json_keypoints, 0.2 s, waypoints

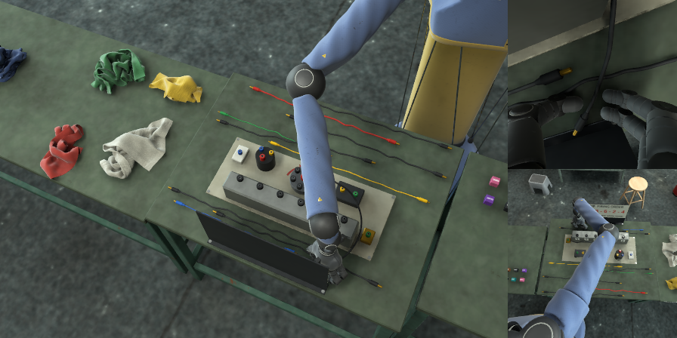R 920 -397 863, 9 0 -100, 57 82 5, 28, tips 0 -26 158, 15 24 160, -15 24 160. Base. Camera 1452 -347 2623, -43 -20 -88, -25 96 -9
{"arm": {"points": [909.9, -397.7, 982.4, 906.5, -417.0, 861.6, 933.8, -377.9, 864.0], "thumb": [0.0, -25.9, 157.8], "index": [15.2, 24.3, 159.9], "middle": [-15.2, 24.3, 160.2]}, "base": [0.0, 0.0, 0.000]}

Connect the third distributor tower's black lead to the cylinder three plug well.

{"arm": {"points": [910.3, -397.5, 982.6, 906.9, -416.9, 861.8, 934.4, -377.5, 864.3], "thumb": [0.0, -26.5, 158.7], "index": [15.2, 24.7, 160.3], "middle": [-15.2, 24.5, 160.3]}}
